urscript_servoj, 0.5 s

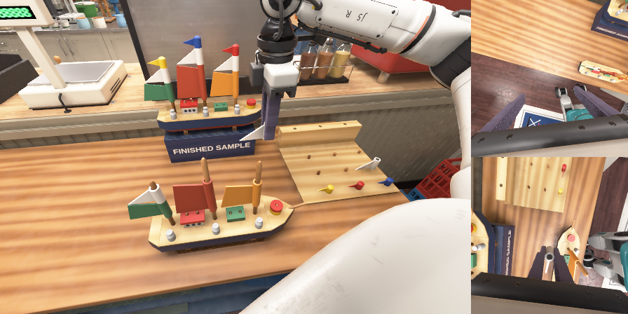R joints 112 61 -95 106 -76 103 -21, 422 -315 264, -1 -3 -100, -91 41 0, 20. L joints 151 31 -122 64 134 -115 29, 433 270 516, 0 0 -100, 0 -100 0, 128. Torso joints 364. Base. Head -32 44. Camera 139 -44 547, 61 -38 -69, -53 -85 0
servoj([1.9529, 1.0656, -1.6498, 1.8418, -1.3317, 1.7970, -0.3606]) # right
rq_move(215) # right
servoj([2.6312, 0.5334, -2.1366, 1.1188, 2.3384, -2.0149, 0.5005]) # left
rq_move(0) # left
set_torso([0.364])
set_base([0.000, 0.000, 0.0000])
set_head([-0.5628, 0.7679])

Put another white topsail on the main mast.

servoj([2.0331, 0.7901, -1.5916, 1.8486, -1.1599, 1.7952, -0.0540]) # right
rq_move(255) # right
servoj([2.6306, 0.5328, -2.1363, 1.1163, 2.3387, -2.0156, 0.4995]) # left
set_base([0.000, 0.000, -0.0001])
set_head([-0.5601, 0.7664])
